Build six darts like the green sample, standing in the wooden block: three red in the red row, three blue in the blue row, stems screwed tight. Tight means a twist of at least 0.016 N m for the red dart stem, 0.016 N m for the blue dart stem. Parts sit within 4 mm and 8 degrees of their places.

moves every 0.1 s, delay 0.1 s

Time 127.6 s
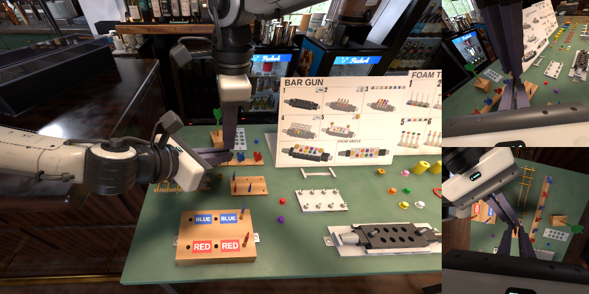C543 R505573332500600500488500599016e560486285 L506583332564550558567500426007e392525287

R501500501500447500500
R500500500500442500500
R499500500500442500500
R500500500500442500500
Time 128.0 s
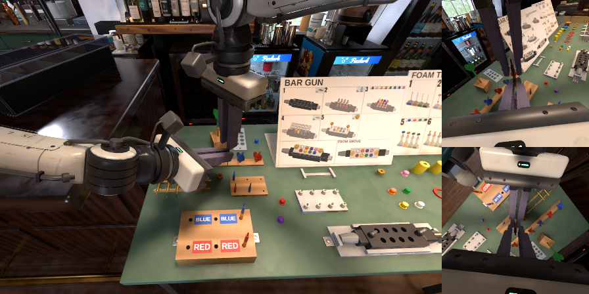C543 R505573332500600500421500562016e566493289 L506583332564550558567500426007e392525287

R500500500500442500500
R500500500500442500500
R500500500500441500500
R500500500500441500500
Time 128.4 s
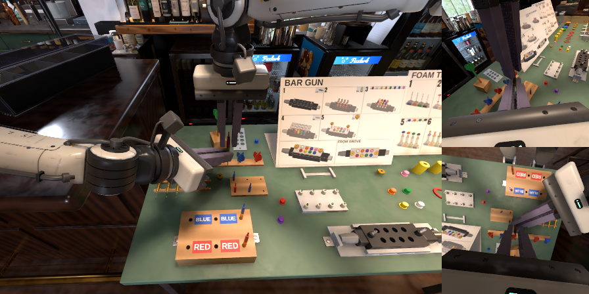C543 R505573332500600500403500477016e569499293 L506583332564550558567500426007e392525287

R500500500500442500500e504510505
R500501500500442500500
R500501500500441500500
R500500500500441500500
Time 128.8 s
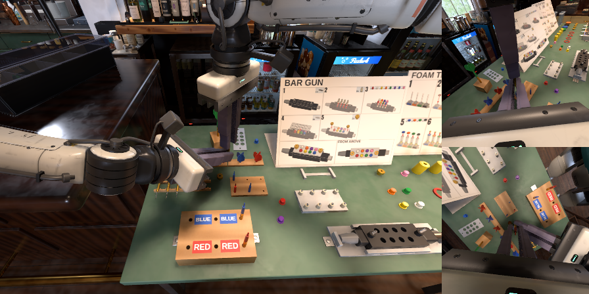C543 R505573332500600500447500415016e570503295 L506583332564550558567500426007e392525287

R500500500500442500500
R500500500500442500500e501508503
R500500500500442500500e500503501
R500500499499442500500
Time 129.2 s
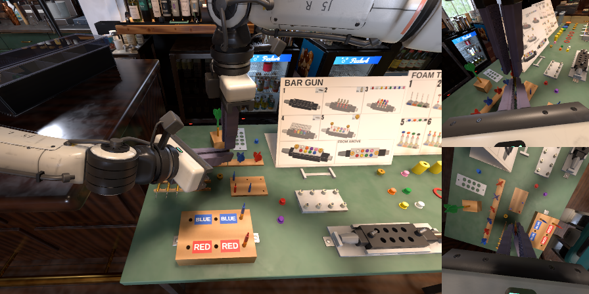C543 R505573332500600500544500410016e572507297 L506583332564550558567500426007e392525287

R500500499500441500500e500506503
R500500501500441500500
R500500500500442500500
R500501500500442500500
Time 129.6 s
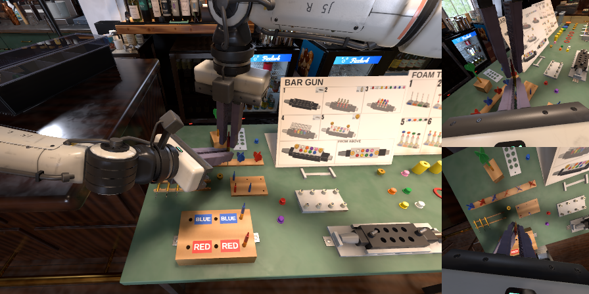C543 R505573332500600500598500478016e572511298 L506583332564550558567500426007e392525287

R500500500500441500500
R500500500500441500500e499505502
R500500500500455500484
R500500500501479499500
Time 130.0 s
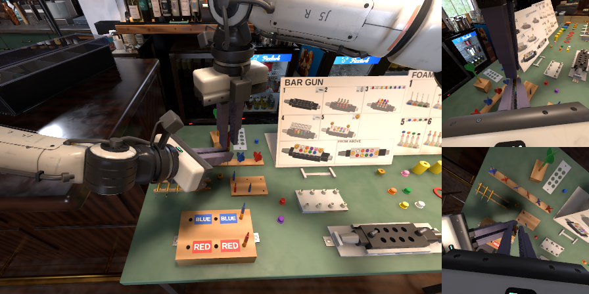C543 R505573332499600499580501560016e572514299 L506583332564550558567500426007e392525287

hold
R500500500500500500500
R500500500
hold
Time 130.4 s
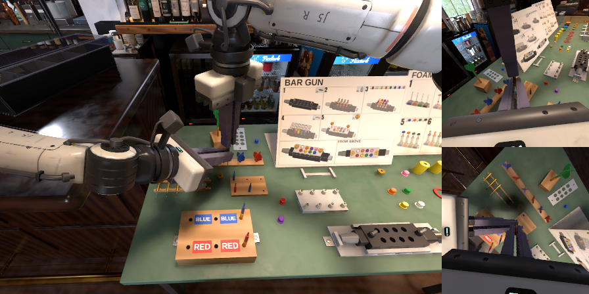C543 R505573332500600500573500568006e572514299 L506583332564550558567500426007e392525287

R500500500500513500500
R500500500500537500500
R500500500500553500500
R500500500500558500500
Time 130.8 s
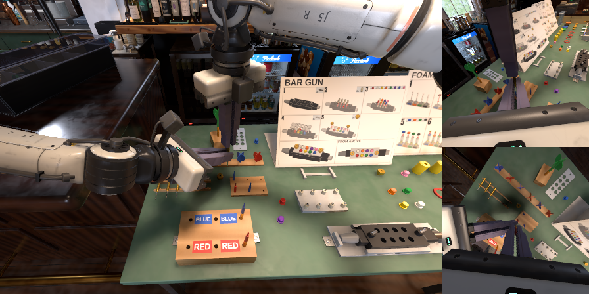C543 R505573332500600500593500537006e572513299 L506583332564550558567500426007e392525287

R500500500500558500500e499490497
R500500500500558500500
R499500500500559500500
R500500500500559500500
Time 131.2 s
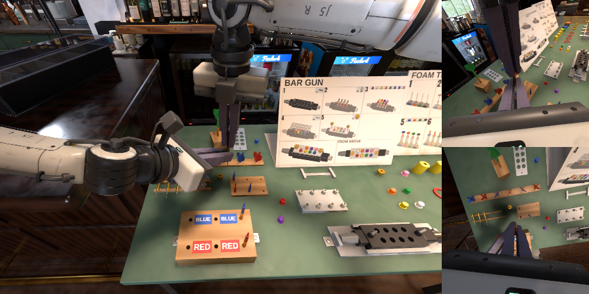C543 R505574332500600500587500451006e572509297 L506583332564550558567500426007e392525287

R500500500500558500500e499488495
R500500500500558500500
R499500500500558500500
R499500500501558500500
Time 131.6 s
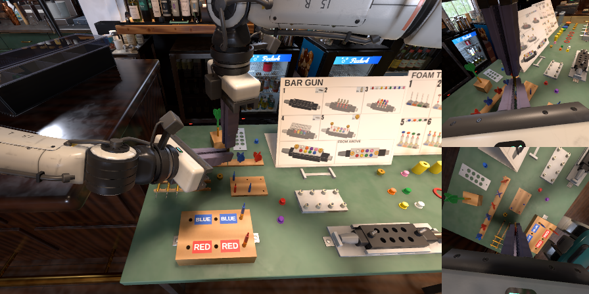C543 R505574332500600499516499401006e571505296 L506583332564550558567500426007e392525287

R500500500501558500500
R500500500500559500500e497487493
R500500500500559500500
R499500500501558500500
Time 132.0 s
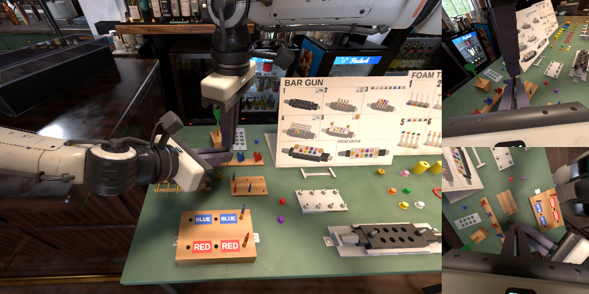C543 R505574332500600499433500426006e569499293 L506583332564550558567500426007e392525287

R499500500501558500500
R500500500500558500500
R500500501500558500500e492486492
R500500501500559500500
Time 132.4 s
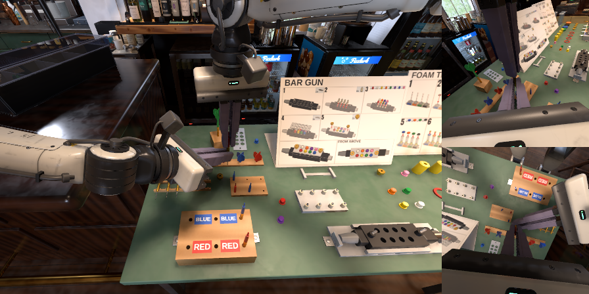C543 R505574332500600499400500505006e566494290 L506583332564550558567500426007e392525287

R500500500501559500500
R500500500501558499500
R500500500500558499500
R500500500500558500500e487487489
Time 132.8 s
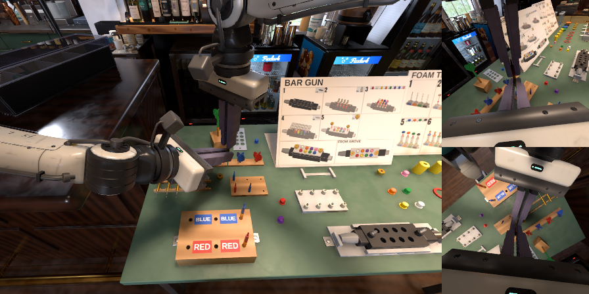C543 R505574332500600500442500581006e562489287 L506583332564550558567500426007e392525287

R500500500500558500500
R500500500500558500500
R500500500500545500510
R500500500500521499500
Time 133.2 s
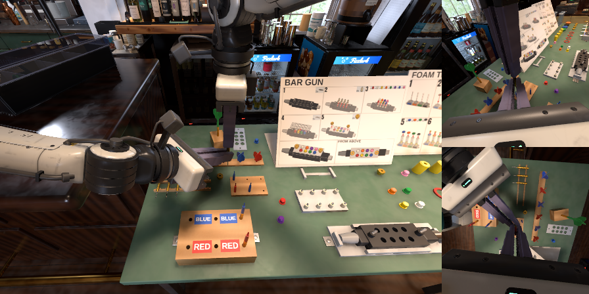C543 R505573332499600500524500597006e557484282 L506583332564550558567500426007e392525287

R500500500500505499500
hold
hold
hold
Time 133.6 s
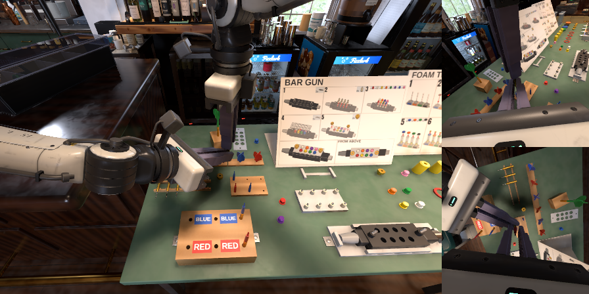C543 R505573332500600500534500594016e556483282 L506583332564550558567500426007e392525287

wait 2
R500500500500475500500
R500500500500450500500
R501500500500442500500
R500500500500442500500
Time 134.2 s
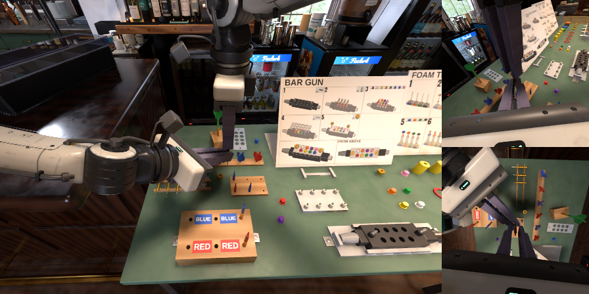C543 R505573332500600500498500600016e559486284 L506583332564550558567500426007e392525287

R500500500500442501500e511511509
R500500501500442500500
R500500500500442500500
R500500500500442500500
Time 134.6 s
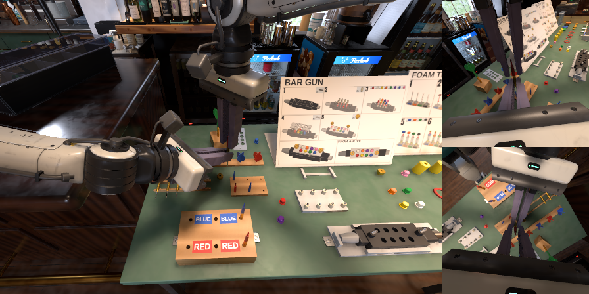C543 R505573332500600500414500552016e565492289 L506583332564550558567500426007e392525287

R500501500500442500500
R500501500500442500500
R500500500500442500500e506510506
R500500500500441500500
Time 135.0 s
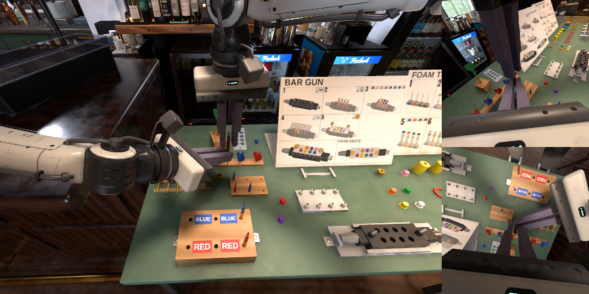C543 R505573332500600500406500466016e569498292 L506583332564550558567500426007e392525287

R500500500500441500500
R500500500499442500500
R500500500499442500500e503510504
R500500500500442500500
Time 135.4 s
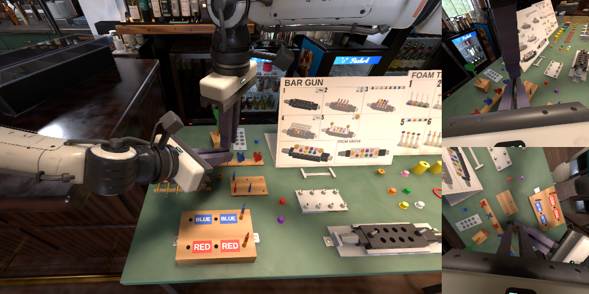C543 R505574332500600500468500405016e570503295 L506583332564550558567500426007e392525287

R500500499500442500500
R500500500500442500500
R500501500500442500500
R500501500500441500500e501507503
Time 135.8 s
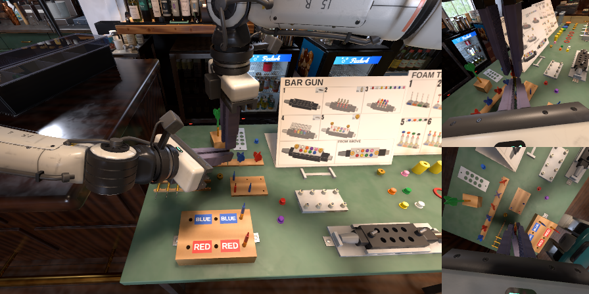C543 R505573332500600500553500415016e572508297 L506583332564550558567500426007e392525287

R500500500500441500500
R499500500500442500500
R500500500500442500500
R500500500500442500500
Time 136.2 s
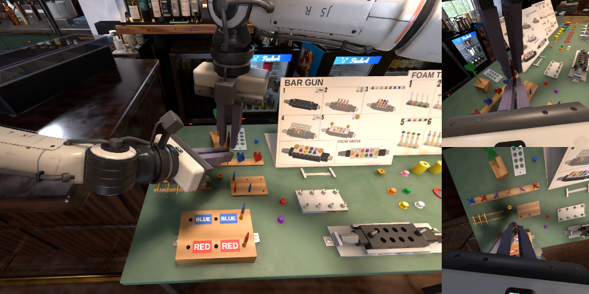C543 R505574332500600500599500489016e572512298 L506583332564550558567500426007e392525287

R500500500500442500500e499505502
R500500500500445499484
R500500500500466499500
R500500500500489500500
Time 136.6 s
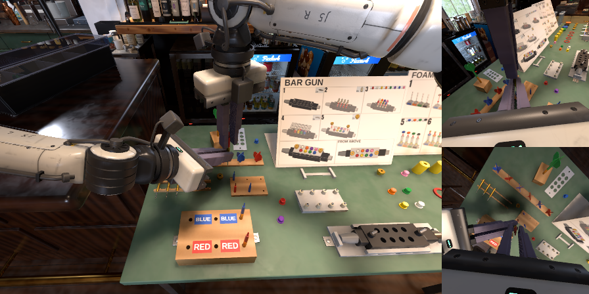C543 R505574332500600500576500565016e572514299 L506583332564550558567500426007e392525287

hold
R500500500500500500500
hold
R500500500500504500500
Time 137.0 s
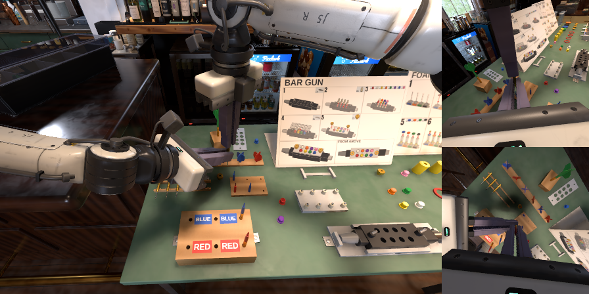C543 R505574332500600500573500568006e572514299 L506583332564550558567500426007e392525287

R500500500500525500500
R500500500500547500500
R500500500500556500500
R500500500500558500500e499490497
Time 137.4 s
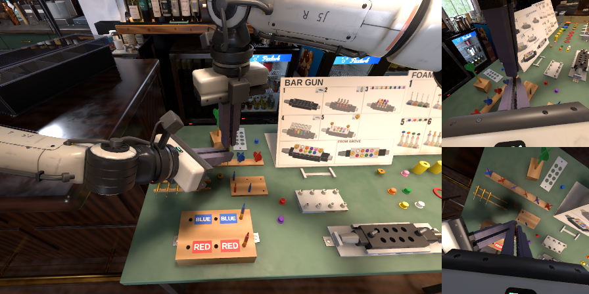C543 R505574332500600500596500526006e572513299 L506583332564550558567500426007e392525287

R500500500500559500500
R500500500500558500500
R499500500500558500500
R499500500501559500500
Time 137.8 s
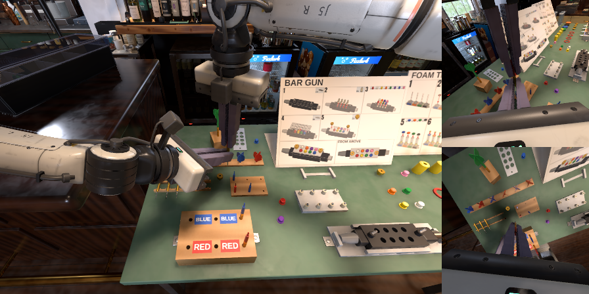C543 R505574332501600499574499433006e571509297 L506583332564550558567500426007e392525287

R499500499501559500500e500488495
R500500499500558501500
R500500500500558501500
R500500501500558500500
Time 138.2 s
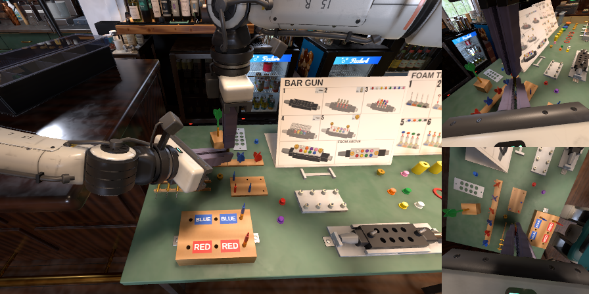C543 R505574332500600499494499400006e571505296 L506583332564550558567500426007e391525287

R499500500500558500500e496487494
R500500500501559500500
R500500500501559499500
R500500500500555500500 L500500500500500500518
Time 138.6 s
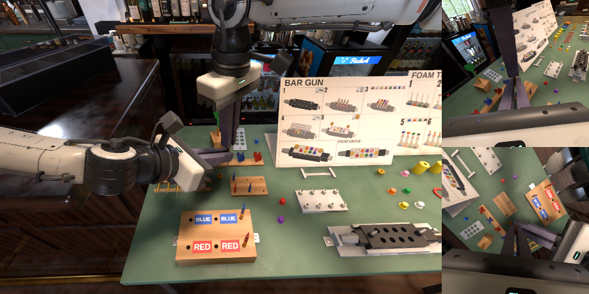C543 R505574332500600500418500442006e569499293 L506583332565550558567500426007e391525287

R500500500500534500500
hold
R500500500500502500500
hold
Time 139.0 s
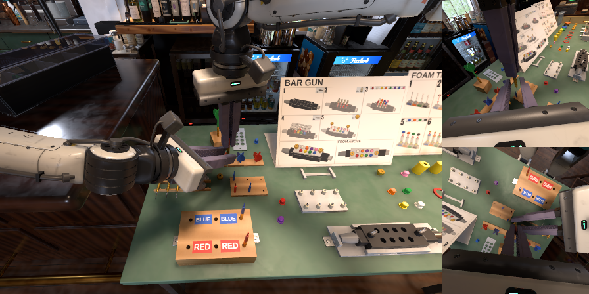C543 R505574332500600500405500469006e568498292 L506583332565550558567500425025e391525287

L498500498
L496499496
L492498494
L490498492
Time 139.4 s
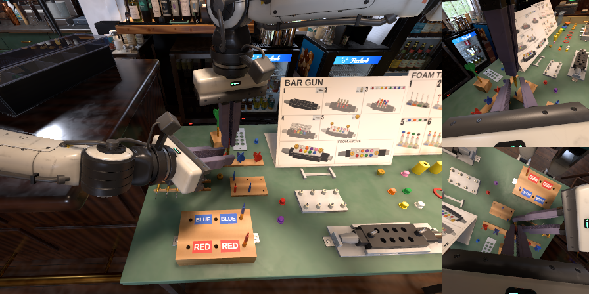C543 R505574332500600500405500470006e569498292 L504583331565550558567500426025e389525285

L490498490
L491498491
L494499495
hold
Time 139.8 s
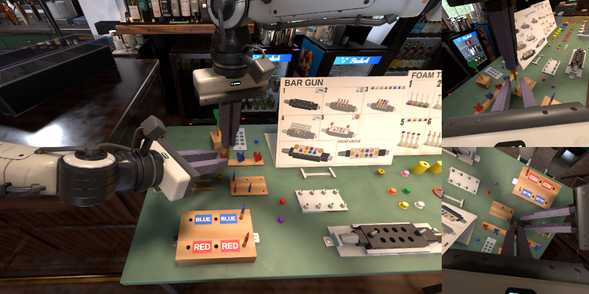C543 R505574332500600500405500469006e569498292 L500582327565550558567500425025e386525281

L500500501
hold
R500499499 L500500500500499500492
R500499493 L496502502498497502500
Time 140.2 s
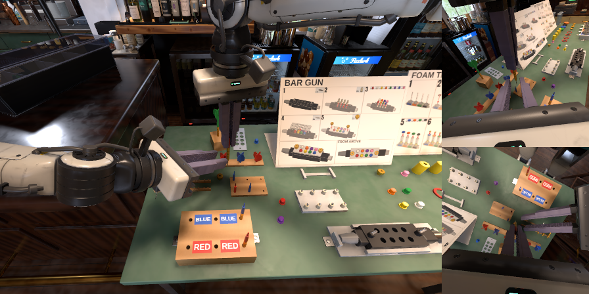C543 R505574332500600500405500469006e569498292 L500582327564550558567500426025e386525281

R501498485 L491505504496495505500e505485502
R502496473e509487491 L483508507492491508500e510476503
R502494461 L475511510488486511500e515471504
R501492452500499500500 L468514512484482513500e519466504
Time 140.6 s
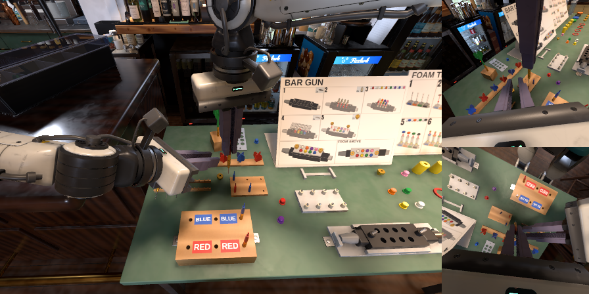C543 R506572321500600501405500469006e573493288 L493585331550563559577499436017e389516282

R501493446499497500500 L464516513481480514500
R499495450499490500500 L463516512479479513500
R495498457499482500500 L464515510478479511500
R490502466498472500500 L468516507476480510500
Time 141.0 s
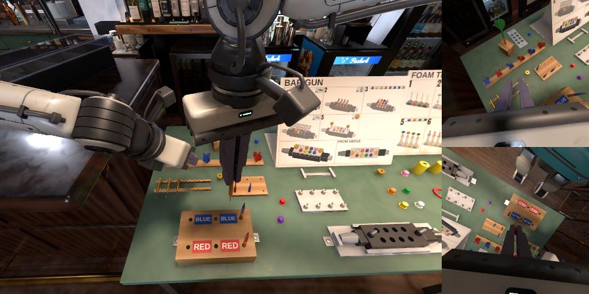C543 R505570299500600501411500455006e577487283 L477592336519586546593500463017e397505284

R487506474499464500500 L474516504474482509500
R487510481499462500500e489509510 L482516501472485507500
R488513484499464500500 L489516498471488506500
R490518489500473500500 L493516496470489504500
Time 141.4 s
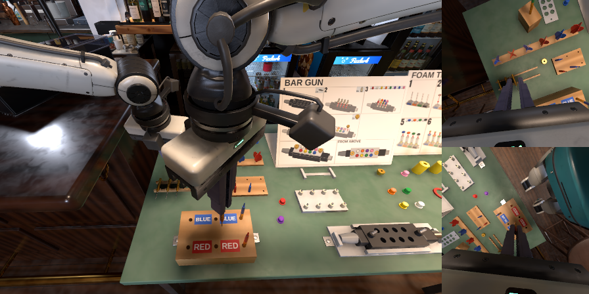C543 R500574290500600500448500415006e573491287 L468599337501600509599500485017e408509292

R494523493500483500500 L496515495470489503500
R497527496500491500500 L497514496471490502500
R499529499 L498514497473491501500
R500529500 L498517498479493500500
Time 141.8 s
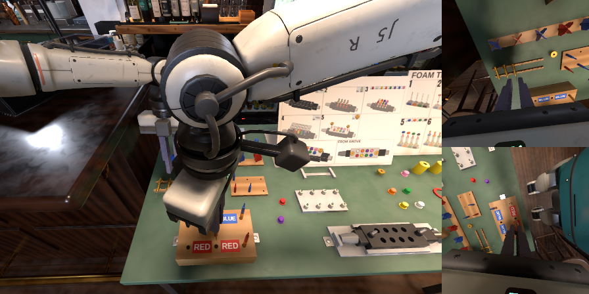C543 R498586287501600500463500407006e569496291 L467605335500593464600500500017e422523302

R500527500 L498519499485495500500
R500524500500500501500 L498518500491497500500
R501522500 L500516500e510511502
R500518500e495505503 L500510500500499501500
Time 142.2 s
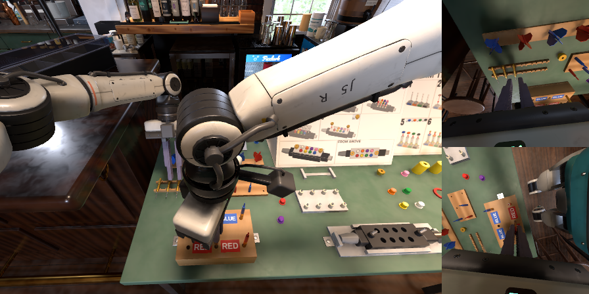C543 R498597287500600500463500407006e568501294 L467613334503586450600499505017e430534304

R500515499
R500511500 L499500501
R500508500
hold
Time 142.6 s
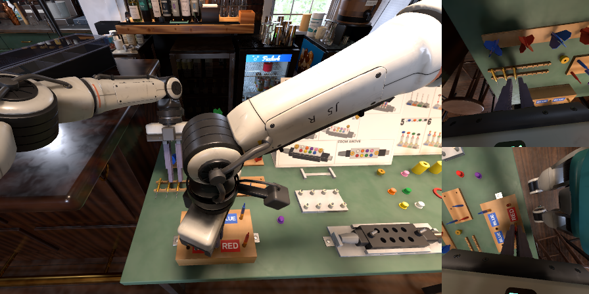C543 R498602287500600500463500407006e566502295 L466614334503587450600500506017e431534305

hold
hold
R500500500500500500514
hold
hold
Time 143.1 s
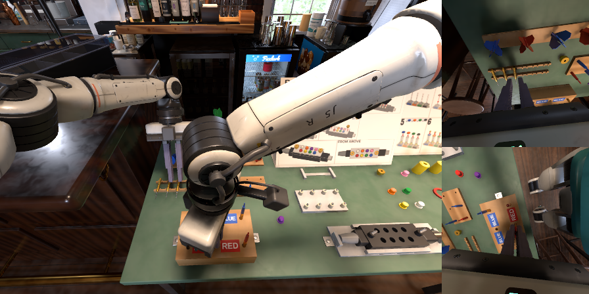C543 R498602287500600500463500407018e566503295 L466614334503587450600500506017e430534305

hold
R500497500
R500492500
R500483501
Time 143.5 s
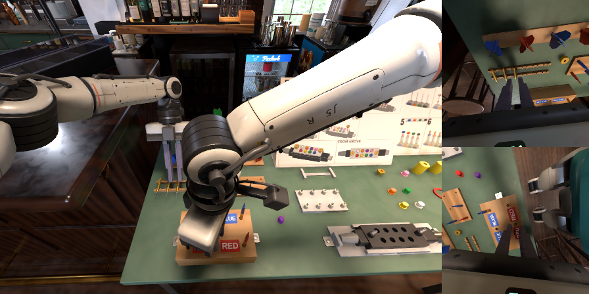C543 R498601287500600500463500407020e566502295 L466614334503587450600500506017e430534304

R501472501500499500500
R503468504500494500500
R506471510500486499500
R510480518500475499500
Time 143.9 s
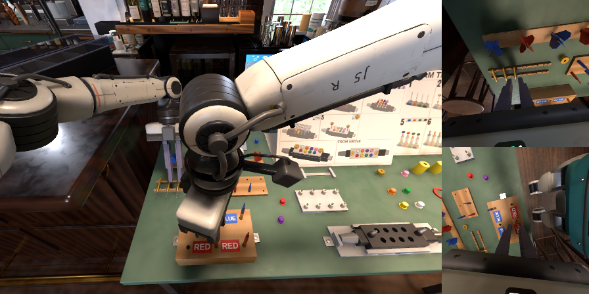C543 R499588290500600500473500404020e571499293 L466614334503587450600500506017e430534305

R515491526499463500500
R519501533499454500500e522519505
R521506536500450500500
R522508537501448500500
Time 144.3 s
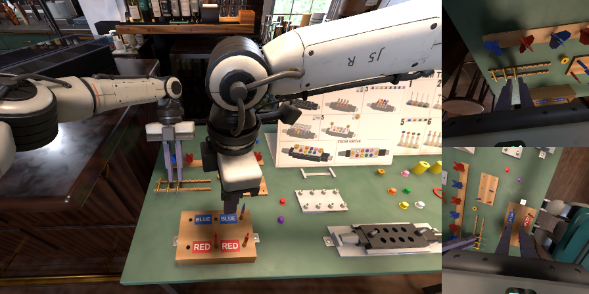C543 R507587303500600499537499407020e581507294 L466614334503587450600500506017e430534304

R522508537501447500500
R522508537501447500500
R521508537500447500500e511516501
R520510534500451499500e507513501
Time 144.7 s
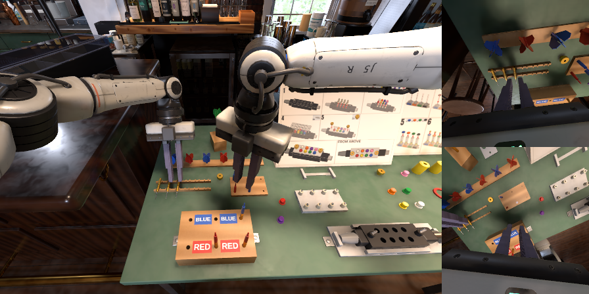C543 R517590320499600499593500462020e588516295 L466614334503587450600500506017e430534305

R517514529501458499500e505514502
R512519521501469500500
R508523513501480500500
R504524507501490500500
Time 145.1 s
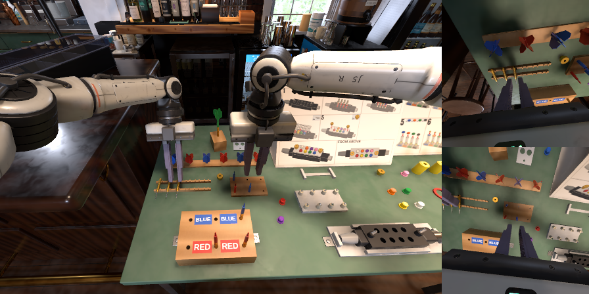C543 R523599329500600499599500510020e590523296 L466614334503587450600500506017e430534304

R501522502
R500515500
R499506500
hold
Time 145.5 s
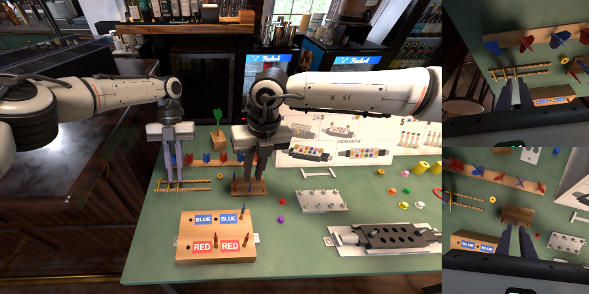C543 R523605330500600500599500513020e590526297 L466614334503587450600500506017e430534304

R500500500500499500500
hold
hold
R500504500 L500502500
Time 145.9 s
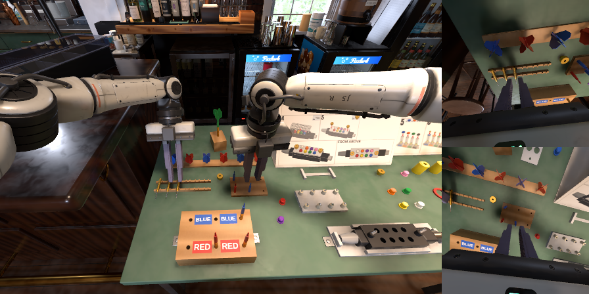C543 R523605330500600500599500514020e590526297 L466614334503587450600500506017e430534305

R500508500 L500503500
R500514500 L501506500500501500500
R500518500 L501508500
R501521500 L501509499500501500500
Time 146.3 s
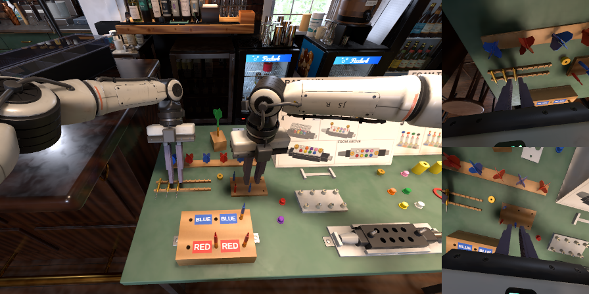C543 R523611330500600500599500514020e589529298 L467617334502587450600500505017e431536305

R501520500 L500509500
R500517500 L500509500500501500500
R500513500 L500508500
R499509500 L500507500
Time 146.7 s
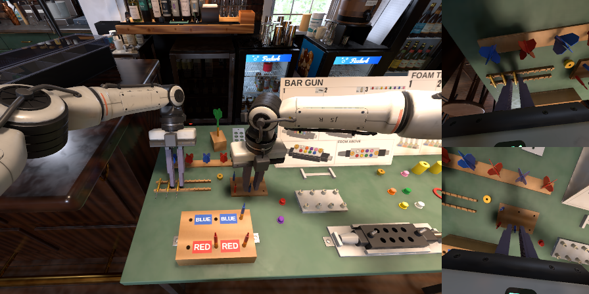C543 R523619330500600500599500514020e589533298 L467620334502587450600500504017e432538305

R499507500 L500505500
R500504500
hold
L500500500
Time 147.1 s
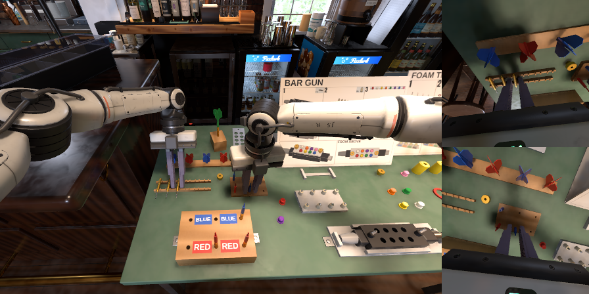C543 R523621330500600500599500514020e589534298 L467622334502587450600500504017e433539305

R500499500500500500480 L500500500500500500483
hold
hold
hold
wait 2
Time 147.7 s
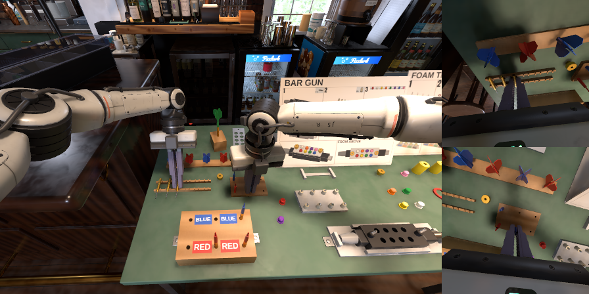C543 R523620330500600500599500514006e589534298 L467622334502587450600500504007e433539305

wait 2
R500495500 L500497500
R500489500 L500492500
R500479500 L502486501503501500500
R500470500e501482498 L504481501507502500500
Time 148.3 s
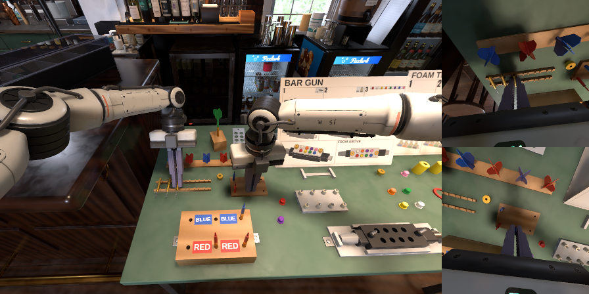C543 R523617330500600500599500514006e589532298 L467619334502587451600500504007e431536305

R500462500500497499500 L508477503514503500500e479464494
R498457500500494500500 L511476504521504500500e475456490
R497453500500489500500 L516477504526508499500e476455486
R497453501499484500500 L520479504530511497500
